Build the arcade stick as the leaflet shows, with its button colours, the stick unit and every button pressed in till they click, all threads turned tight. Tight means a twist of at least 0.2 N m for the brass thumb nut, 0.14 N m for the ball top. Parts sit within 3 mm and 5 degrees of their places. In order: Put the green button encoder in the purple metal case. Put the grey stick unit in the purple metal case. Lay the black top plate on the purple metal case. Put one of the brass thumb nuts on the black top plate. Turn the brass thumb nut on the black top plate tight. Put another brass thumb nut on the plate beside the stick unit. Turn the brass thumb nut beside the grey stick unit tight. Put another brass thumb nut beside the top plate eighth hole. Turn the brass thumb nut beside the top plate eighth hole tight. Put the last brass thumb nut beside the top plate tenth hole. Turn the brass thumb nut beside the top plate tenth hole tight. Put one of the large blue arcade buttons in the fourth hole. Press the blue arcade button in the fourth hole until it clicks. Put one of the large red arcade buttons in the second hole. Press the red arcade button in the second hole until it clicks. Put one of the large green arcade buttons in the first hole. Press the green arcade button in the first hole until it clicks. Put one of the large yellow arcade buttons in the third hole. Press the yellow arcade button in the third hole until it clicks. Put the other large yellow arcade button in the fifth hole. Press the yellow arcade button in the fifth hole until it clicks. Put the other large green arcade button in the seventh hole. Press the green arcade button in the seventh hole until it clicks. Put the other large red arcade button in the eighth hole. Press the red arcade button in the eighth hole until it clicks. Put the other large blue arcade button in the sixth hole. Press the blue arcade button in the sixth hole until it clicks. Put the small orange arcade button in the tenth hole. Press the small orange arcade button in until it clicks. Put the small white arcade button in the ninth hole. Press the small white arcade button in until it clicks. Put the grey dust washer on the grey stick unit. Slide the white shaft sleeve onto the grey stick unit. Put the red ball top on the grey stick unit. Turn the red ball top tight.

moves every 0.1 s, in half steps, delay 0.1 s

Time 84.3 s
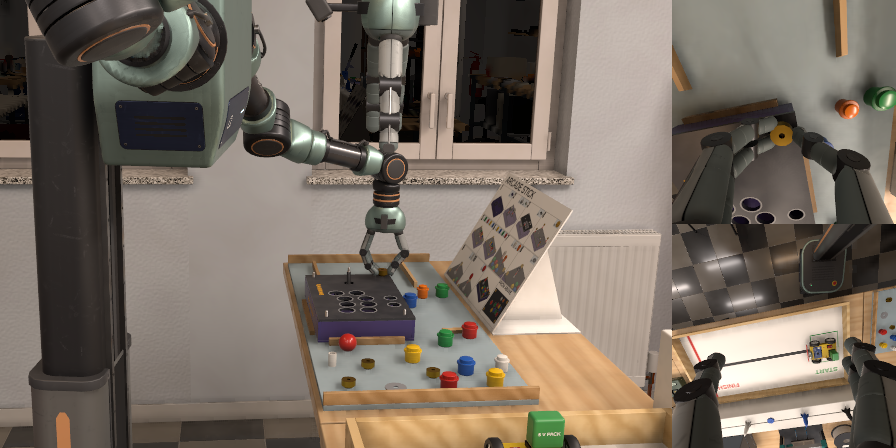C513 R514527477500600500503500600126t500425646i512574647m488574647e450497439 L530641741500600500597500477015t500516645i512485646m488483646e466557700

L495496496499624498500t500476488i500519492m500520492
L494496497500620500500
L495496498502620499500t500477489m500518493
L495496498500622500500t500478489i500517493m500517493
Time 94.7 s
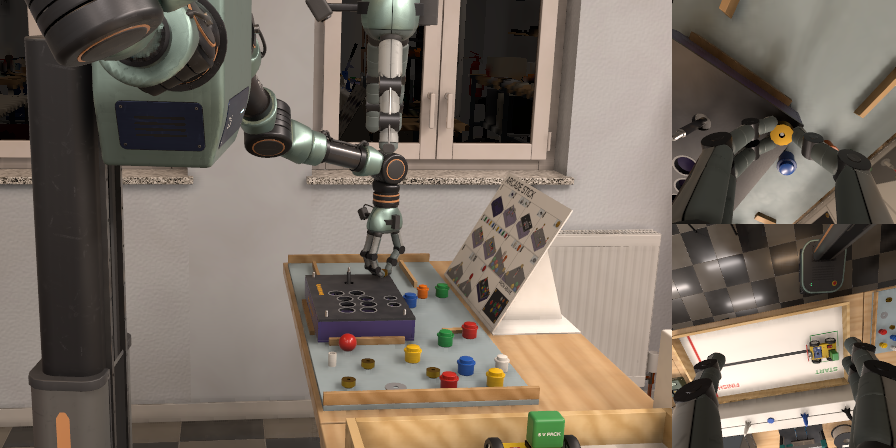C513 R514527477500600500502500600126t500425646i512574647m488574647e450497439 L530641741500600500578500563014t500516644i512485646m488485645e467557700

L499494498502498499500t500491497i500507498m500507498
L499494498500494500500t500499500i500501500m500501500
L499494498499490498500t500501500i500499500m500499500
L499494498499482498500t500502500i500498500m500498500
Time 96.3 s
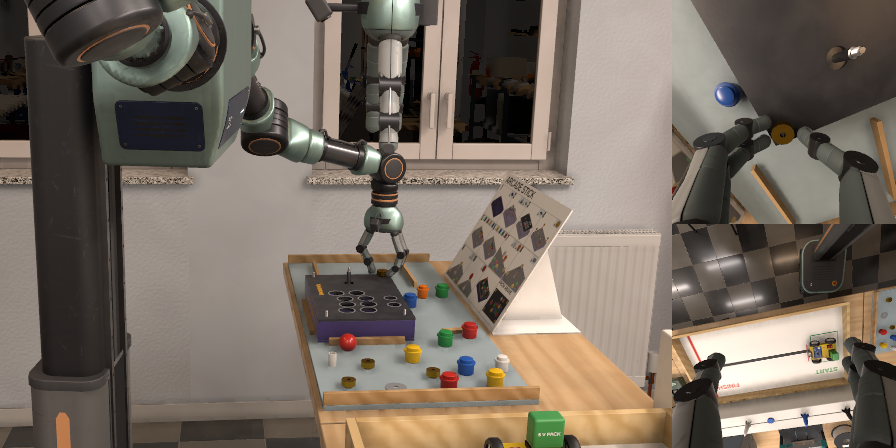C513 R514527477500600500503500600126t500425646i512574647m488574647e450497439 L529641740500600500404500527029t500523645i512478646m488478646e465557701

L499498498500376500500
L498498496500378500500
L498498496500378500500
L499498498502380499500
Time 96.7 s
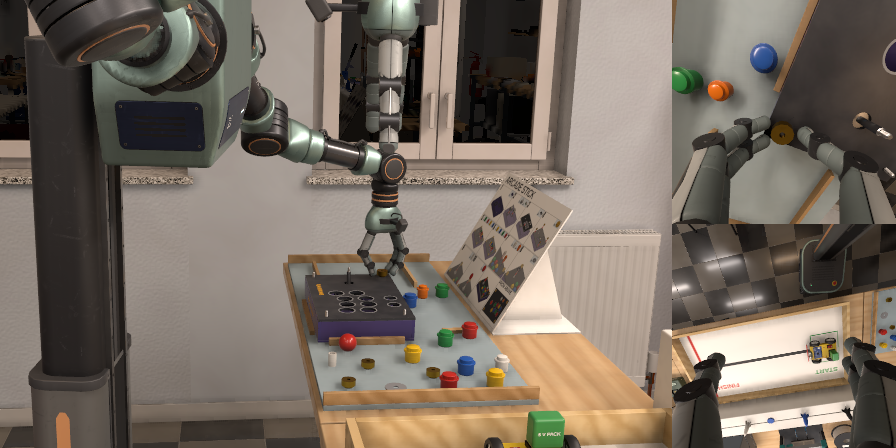C513 R514527477500600500503500600126t500425646i512574647m488574647e450497439 L529641740500600500417500445029t500524645i512477646m488477646e465557701

L499498498502378499500
L499498498500376500500
L502498499499378498500
L502498499499378498500
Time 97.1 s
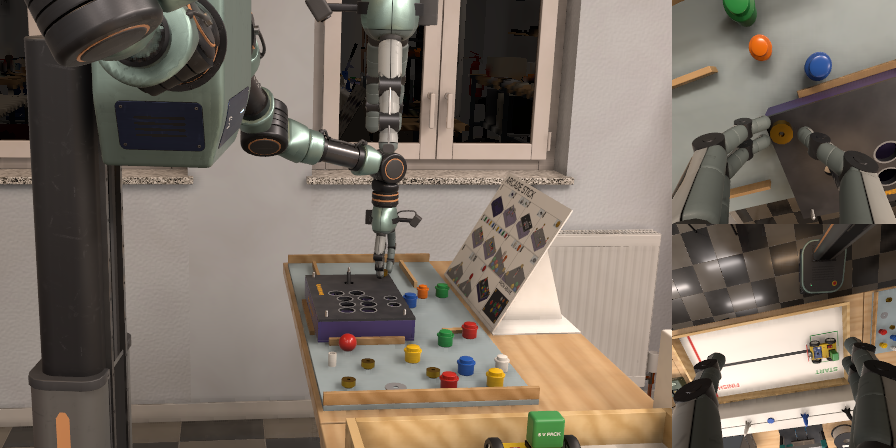C513 R514527477500600500503500600126t500425646i512574647m488574647e450497439 L529641740500600500487500401029t500524645i512477646m488477646e465557701

L500498500500380500500
L498498501500378500500
L500498500500378500500
L498498501500376500500
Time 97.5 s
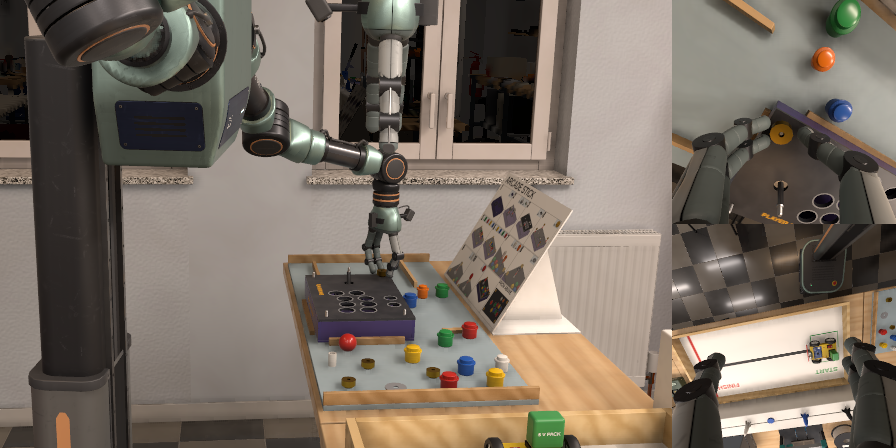C513 R514527477500600500503500600126t500425646i512574647m488574647e450497439 L530641740500600500567500425029t500524645i512477646m488477646e466557700

L498498501500380500500
L498498501500378500500
L498498501500378500500
L498498501500410500500
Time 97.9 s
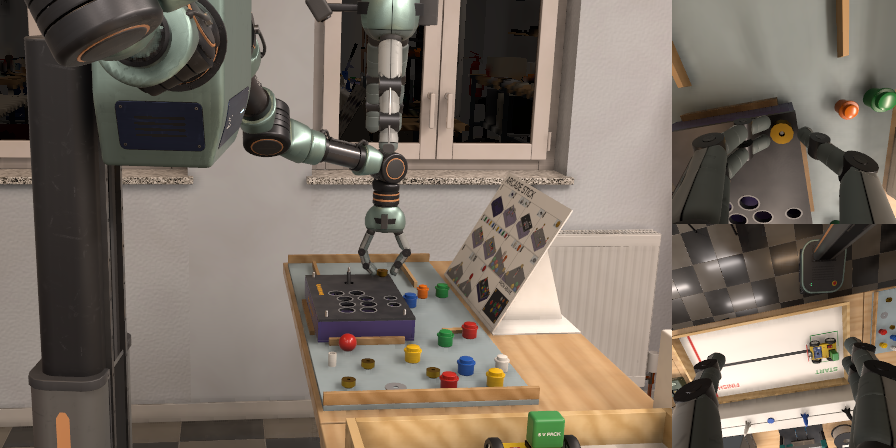C513 R514527477500600500503500600126t500425646i512574647m488574647e450497439 L530641740500600500600500500029t500524645i512477646m488477646e466557700

L498498501500458500500
hold
hold
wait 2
L499498498500504500500t500495500i500505500m500505500
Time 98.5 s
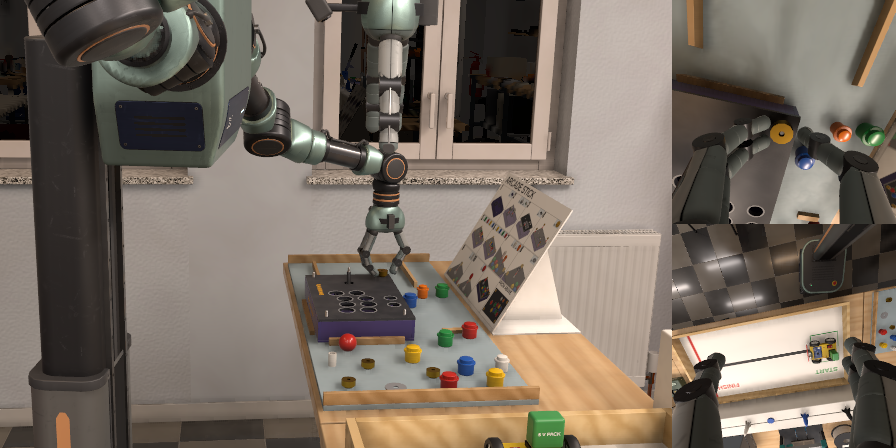C513 R514527477500600500503500600126t500425646i512574647m488574647e450497439 L530641741500600500596500529029t500524645i512477646m488477646e466557700

L499498498500508500500t500489500i500511500m500511500
L497498499500510500500t500489500i500511500m500511500
L497498499502510499500t500498499i500502499m500502499
L497498499502510499500t500487493i500511494m500509495
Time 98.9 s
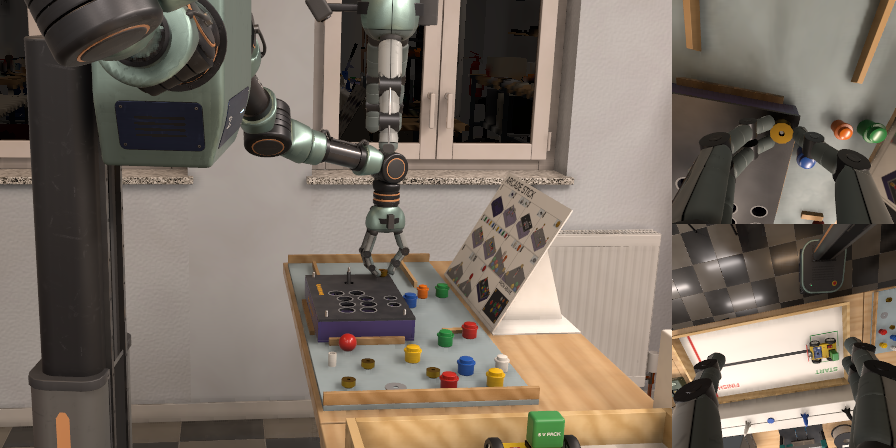C513 R514527477500600500503500600126t500425646i512574647m488574647e450497439 L530641741500600500597500525017t500517646i512482647m488483647e466557700

L500498500500516500500t500474485i500521490m500518491
L500498500500552500500t500469481i500525488m500522489
L499496498500592500500t500471483
L496494497500614500500t500471483i500527488m500523490
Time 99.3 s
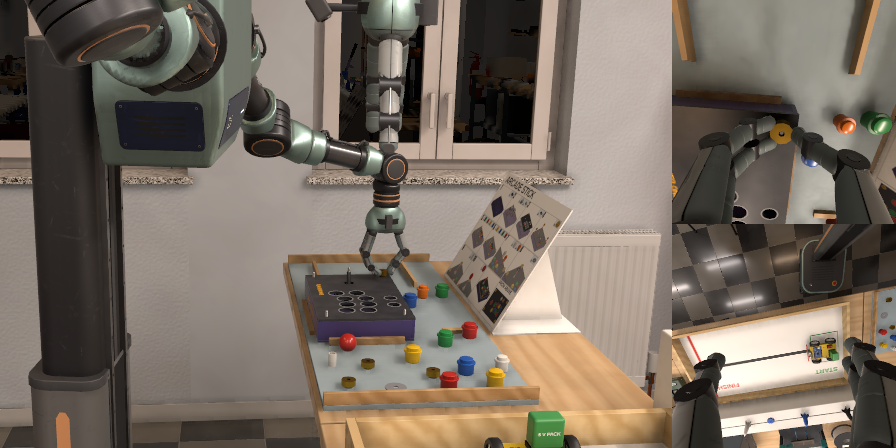C513 R514527477500600500503500600126t500425646i512574647m488574647e450497439 L530641740500600500600500507014t500515644i512483646m488485645e466557700

L496494497500620500500
L497494499500622500500
L497496499500622500500
L497496499500622500500
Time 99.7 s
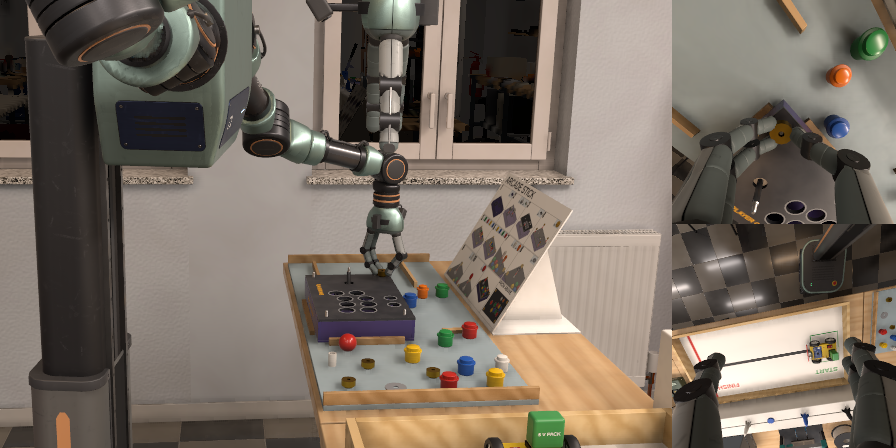C513 R514527477500600500503500600126t500425646i512574647m488574647e450497439 L530641740499600500574501432013t500515643i512484646m488486645e466557700

L497494499500620500500
L498494501500620500500
L498496501500622500500
L498494501500620500500
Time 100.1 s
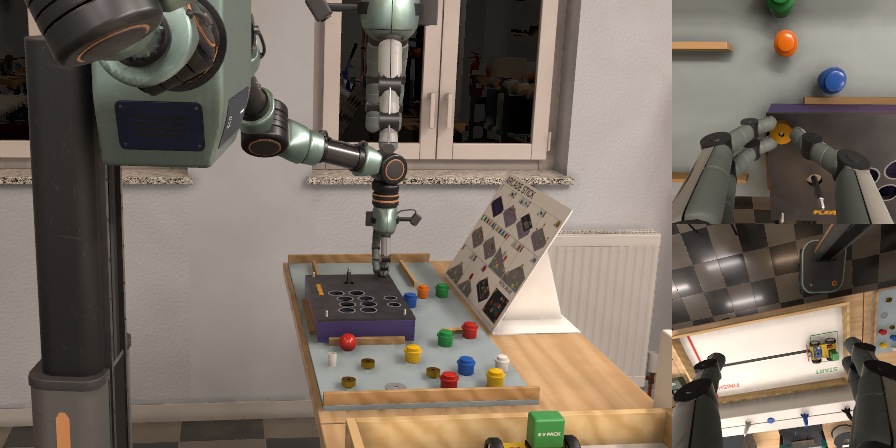C513 R514527477500600500502500600126t500425646i512574647m488574647e450497439 L529641740499600501497501400013t500515643i512484646m488486645e465557700

L498494501498622501500
L500494500498620501500
L500494500500618500500
L500494500500598500500
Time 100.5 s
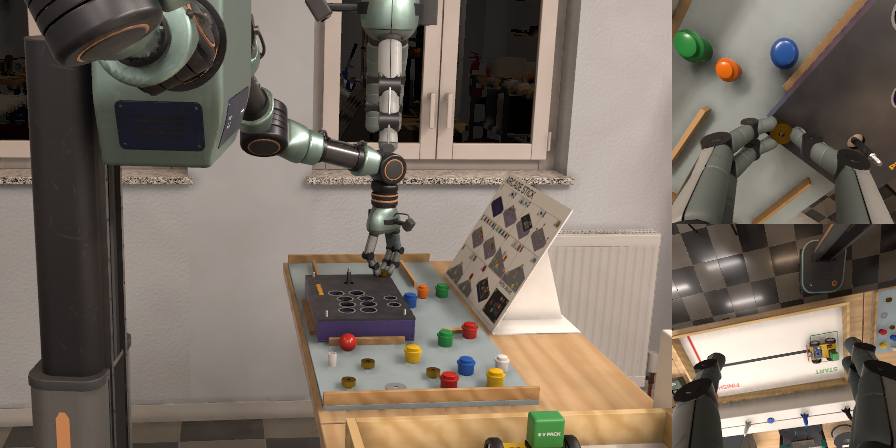C513 R514527477500600500502500600126t500425646i512574647m488574647e450497439 L529641740499600501423500437013t500515643i512484646m488486645e465557701

L500494500500582500500
L500494500500570500500
L502494499500568500500
L502494499500566500500
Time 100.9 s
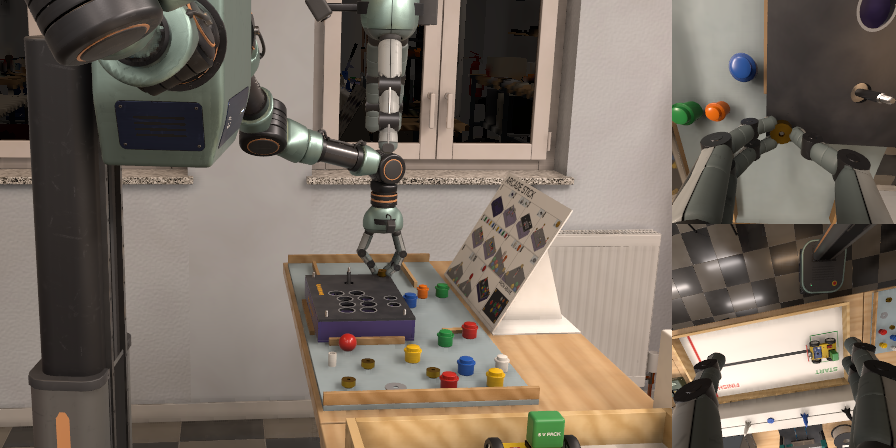C513 R514527477500600500503500600126t500425646i512574647m488574647e450496439 L529641741500600501400500493013t500515643i512484646m488486645e464557701

L501494497500568500500
L501494497500568500500
L501494497500568500500
L501494497500566500500
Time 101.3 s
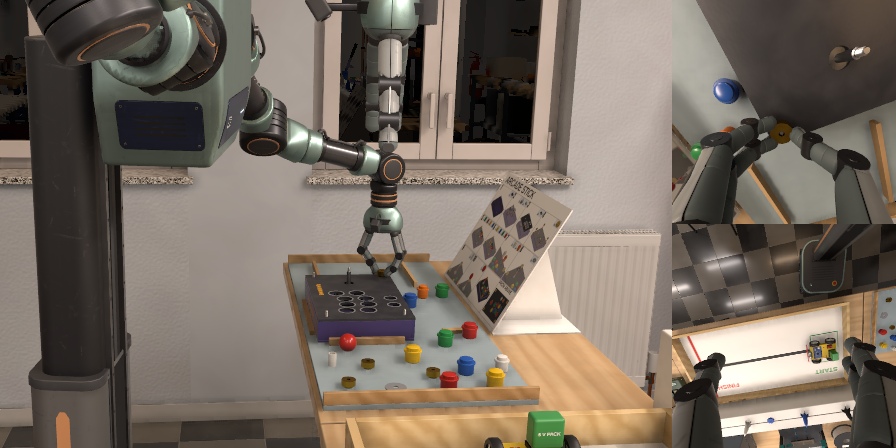C513 R514527477500600500503500600126t500425646i512574647m488574647e450496439 L529641741500600501408500538012t500515643i512484646m488487645e464557701

L501494497500564500500
L500494496500550500500
L500496496500536500500
L500496496500526500500
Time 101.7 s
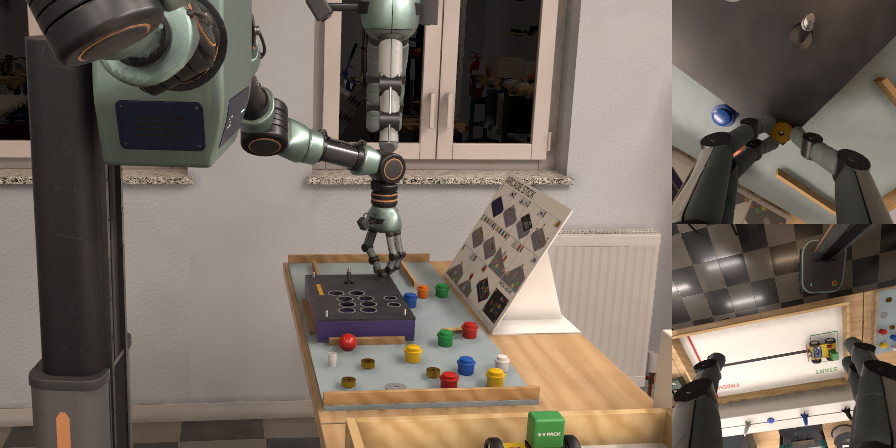C513 R514527477500600500503500600126t500425646i512574647m488574647e450497439 L529641741501600501431500573012t500515643i512484646m488488645e465557701

L496496497500490500500i500527487m500519491
hold
hold
hold
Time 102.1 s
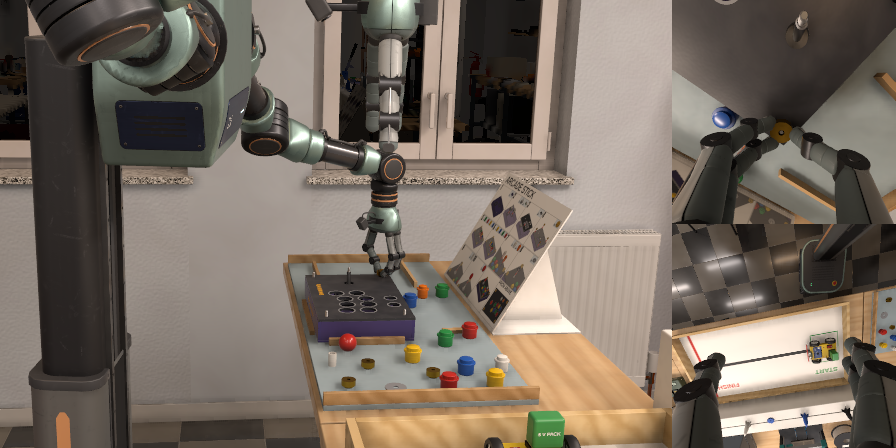C513 R514527477500600500503500600126t500425646i512574647m488574647e450497439 L529641741501600500431500573012t500515643i512484646m488487645e465557701

hold
L498496496500510500500
L498496496500520500500
L498496496502526499500
L498496496502526499500
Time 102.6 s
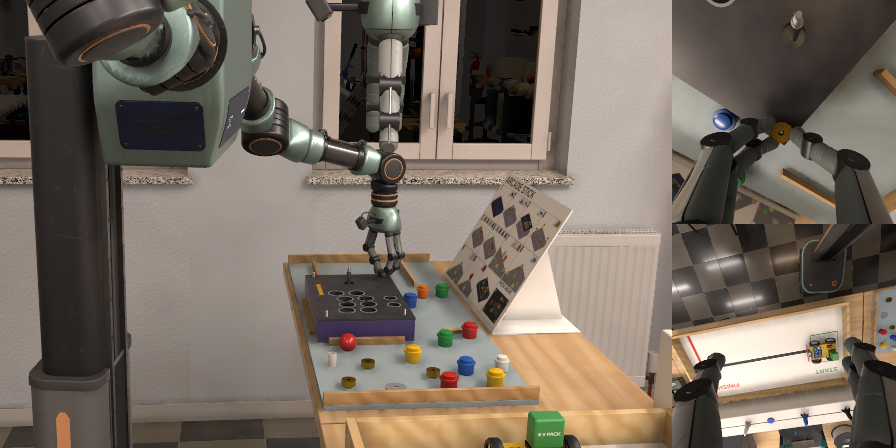C513 R514527477500600500503500600126t500425646i512574647m488574647e450497439 L529641741501600500436500577012t500515643i512483646m488488645e465557701

L498496496500518500500
hold
hold
Lt500478489i500522490m500515493
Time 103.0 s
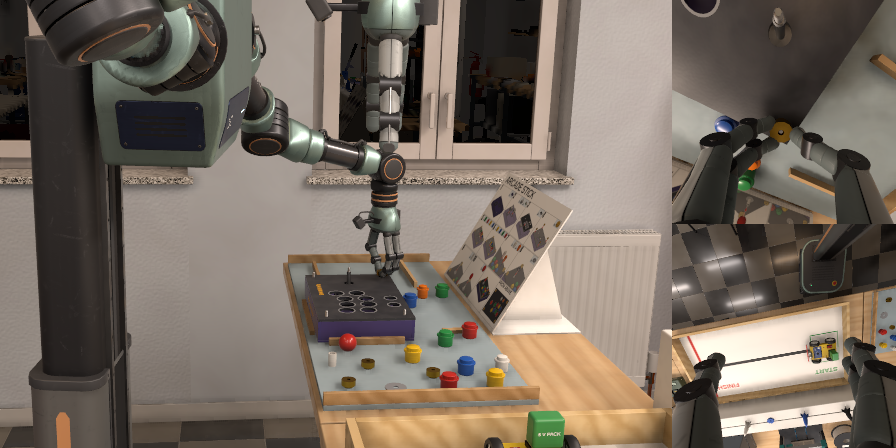C513 R514527477500600500503500600126t500425646i512574647m488574647e450497439 L529641742501600500445500584012t500515643i512483646m488488645e465557701

L496494497502500499500t500492497i500508497m500505498
Lt500501500i500499500m500499500
Lt500502500i500498500m500498500
L496494497t500503500i500498500m500497500
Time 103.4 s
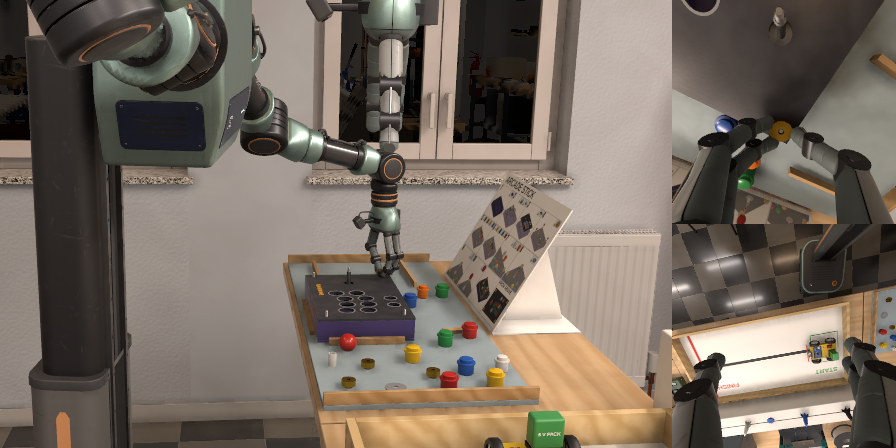C513 R514527477500600500503500600126t500425646i512574647m488574647e450497439 L530641742501600501445500583016t500517644i512481647m488487646e465556701

L498492496t500503500i500497500m500496500
L499478489498498501500t500514501i500489500m500484501
L501466477498490501500t500515501i500488500m500479500
L505468447498476501500t500512501i500490500m500485500
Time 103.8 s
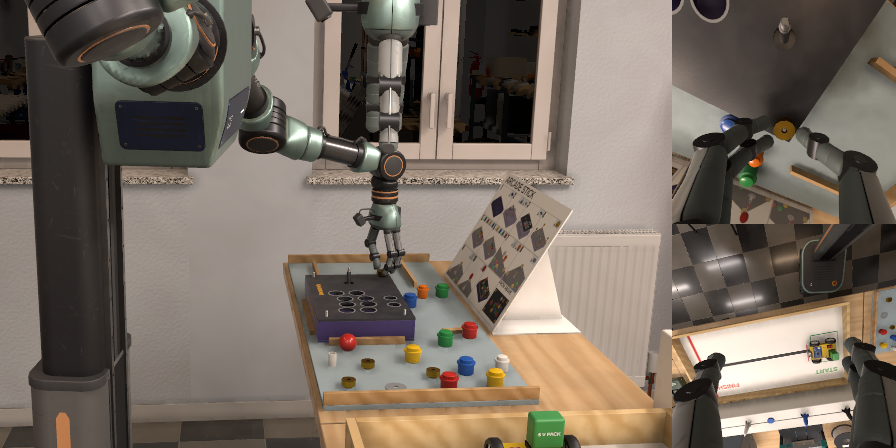C513 R514527477500600500503500600126t500425646i512574647m488574647e450497439 L530638740501600501444500583032t500525645i512475647m488478646e464556702

L509482417498460501500m500493500
L514492392500448500500m500499500
L516496379500442500500
L516498372500438500500
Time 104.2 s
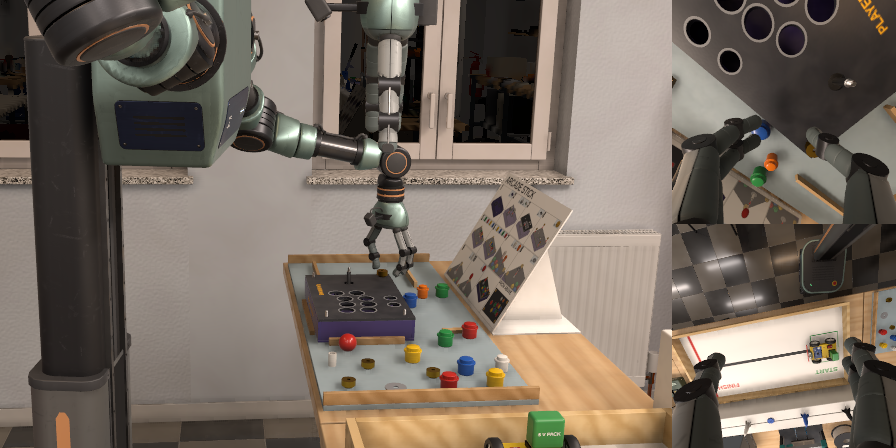C513 R514527477500600500503500600126t500425646i512574647m488574647e450497439 L532635723500600501423500563049t500533645i512468647m488467646e458555703

L517500374498438501500
L518500376497438499500
L517500374499438498500
L517500374500438500500
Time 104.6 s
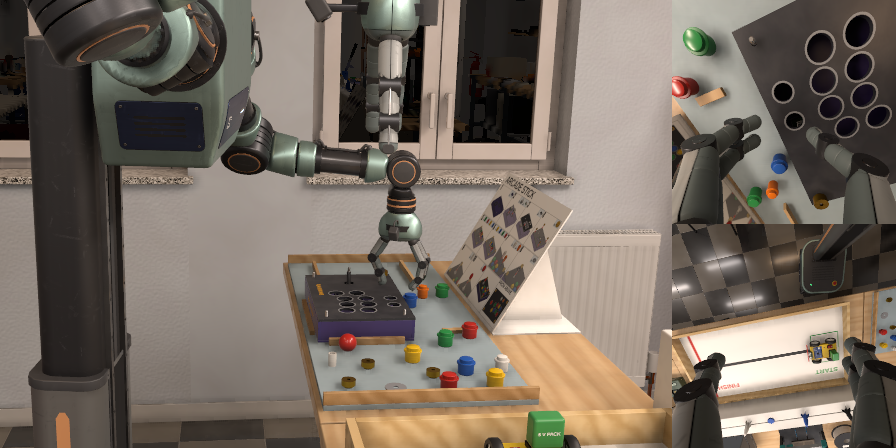C513 R514527477500600500503500600126t500425646i512574647m488574647e450496439 L536635697500600501403500525049t500533645i512467647m488467646e457565695

L517500374500438500500
L516500377500440500500
L515502378500440500500
L517506374497438499500
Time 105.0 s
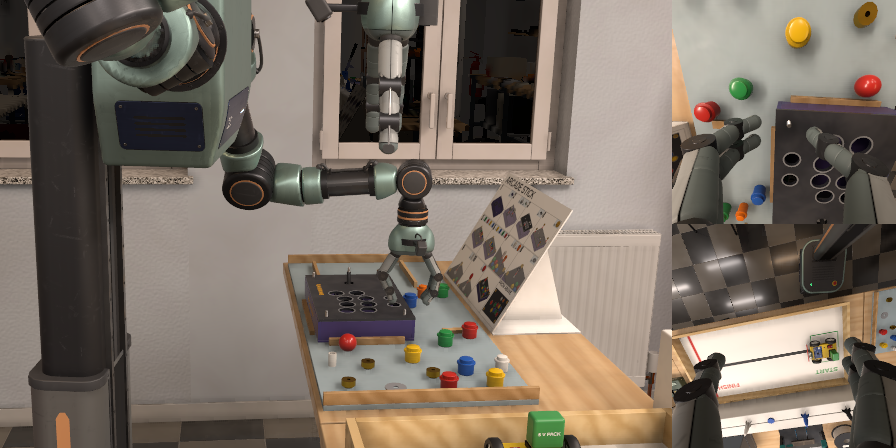C513 R514527477500600500503500600126t500425646i512574647m488574647e450496439 L540636671500600501402500482049t500533645i512467647m488467646e460579677

L517510378499440498500
L517514378500440500500
L515516382500442500500
L514514392500448500500
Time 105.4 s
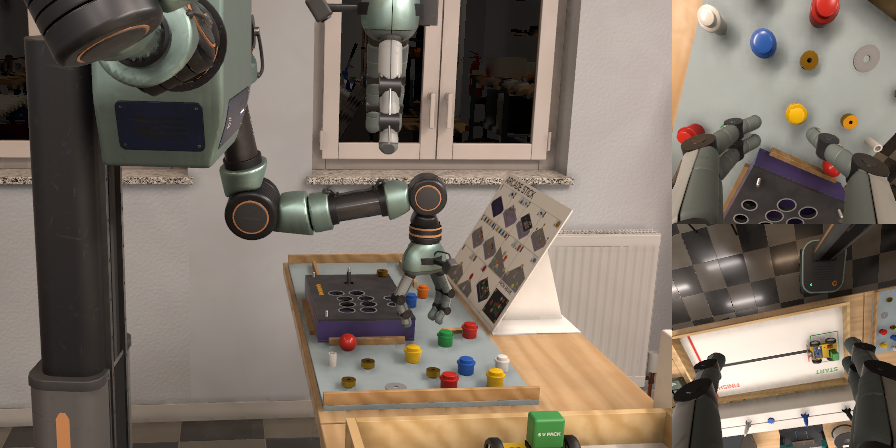C513 R514527476500600500503500600126t500425646i512574647m488574647e450496439 L544638646500600501418500443049t500533645i512467647m488467646e464588652

L512512409500454500500
L508508432500466500500
L505506451499476498500
L502504474499486498500
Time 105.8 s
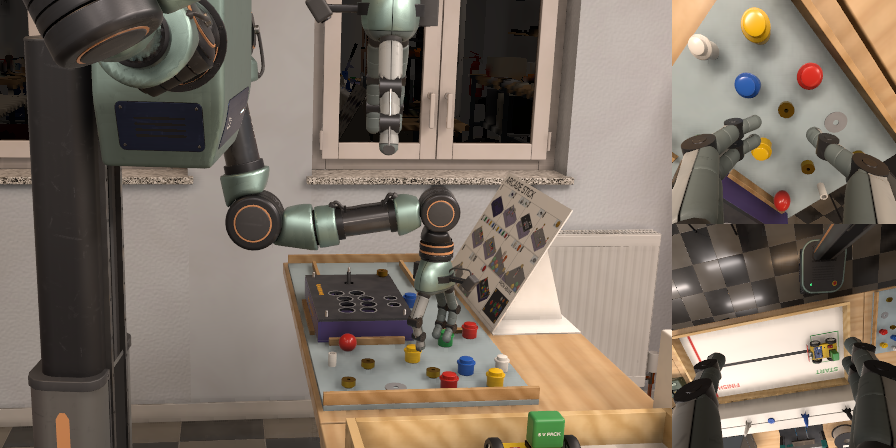C513 R514528476500600500503500600126t500425646i512574647m488574647e450496439 L546640629500600501438500422049t500533645i512467647m488467646e467588632

hold
hold
hold
hold
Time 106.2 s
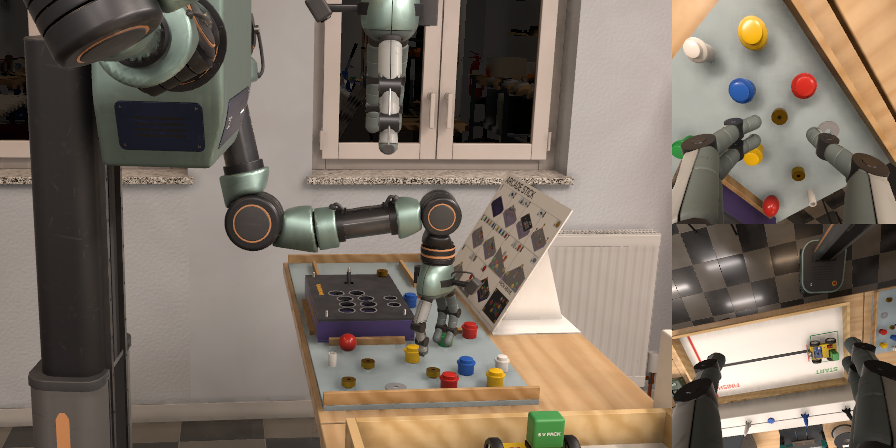C513 R514527476500600500503500600126t500425646i512574647m488574647e450496439 L547641627500600501441501419049t500533645i512467647m488467646e467588628

hold
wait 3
L498500505
hold
L498500505
